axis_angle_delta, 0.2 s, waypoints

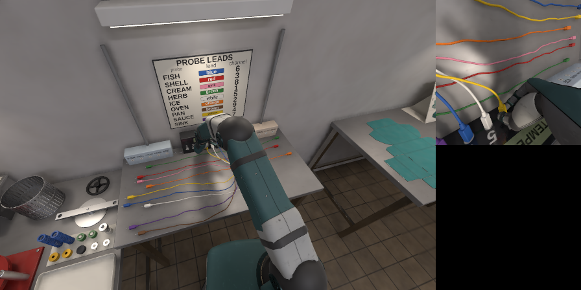R 692 238 898, 69 -33 -65, -27 72 -64, 2, tips 19 37 123, 16 62 126, 7 45 63. Base. Head 0 48. Camera 19 172 1661, 67 -1 -74, -1 -100 0

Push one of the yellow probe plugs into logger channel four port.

position: 0.1 0.0 0.0; rotation: 0.36 -0.13 -0.92 0.9; gripper: 1.1; thumb: -0.3 -0.8 0.1; index: -0.1 0.4 -0.1; middle: 0.0 -0.1 0.4
base: 0.0 0.0 0.0
head: 0.0 -0.1
